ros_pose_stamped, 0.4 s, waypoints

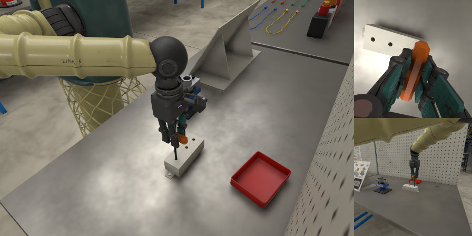R 737 -343 1000, 0 0 -100, -3 -100 0, 17. Base. Camera 1014 -677 1458, -46 58 -67, 82 57 -6
pose: {position: {x: 0.7372, y: -0.3426, z: 0.9996}, orientation: {x: 1.000, y: -0.015, z: -0.001, w: 0.001}}
gripper: {position: 0.0165}
base: {forward: 0.0000, left: 0.0000, turn_left: 0.000}

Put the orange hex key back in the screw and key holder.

pose: {position: {x: 0.7376, y: -0.3430, z: 0.9848}, orientation: {x: 1.000, y: -0.015, z: -0.001, w: 0.001}}
gripper: {position: 0.0000}
base: {forward: 0.0000, left: 0.0001, turn_left: 0.000}
